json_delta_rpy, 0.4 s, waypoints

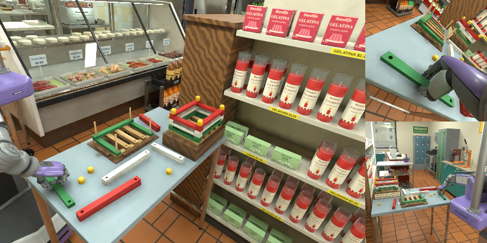R 601 -113 16, 0 0 -100, 32 95 0, 21, tips 15 29 122, 23 65 123, 6 65 123, -8 31 78, -18 32 70. Base. Camera 1197 -479 656, -29 81 -50, 92 39 9

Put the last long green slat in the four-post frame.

{"arm": {"position": {"x": 1.3, "y": 1.5, "z": 28.7}, "rotation": {"roll": 0.0, "pitch": 0.1, "yaw": -2.3}, "grip": 0.04, "thumb": {"thumb_x": 2.0, "thumb_y": 19.0, "thumb_z": -6.5}, "index": {"index_x": -1.0, "index_y": -7.1, "index_z": -2.0}, "middle": {"middle_x": 0.0, "middle_y": -9.4, "middle_z": -4.0}, "ring": {"ring_x": 0.1, "ring_y": -1.8, "ring_z": -6.6}, "little": {"little_x": 2.1, "little_y": -1.1, "little_z": -6.8}}}
